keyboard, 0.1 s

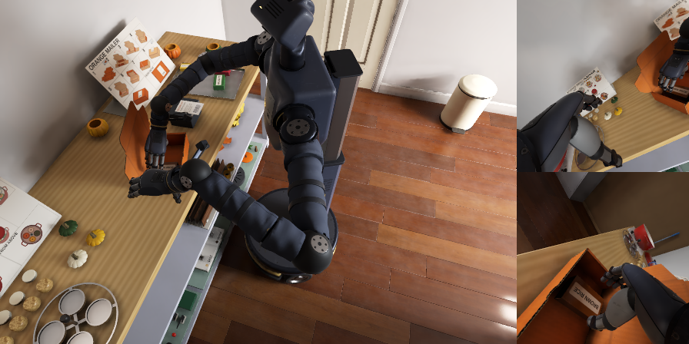R -422 1013 802, -26 96 -1, 3 0 -100, 70, tips 15 4 125, 21 89 126, 4 89 125, -12 90 122, -27 91 109. L -305 764 489, -25 97 7, 93 26 -26, 96, tips 15 12 123, 21 -106 124, 4 -107 125, -12 -107 122, -28 -104 102. Base. Camera 1951, -3 81 59, 100 3 0

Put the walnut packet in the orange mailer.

R> r14
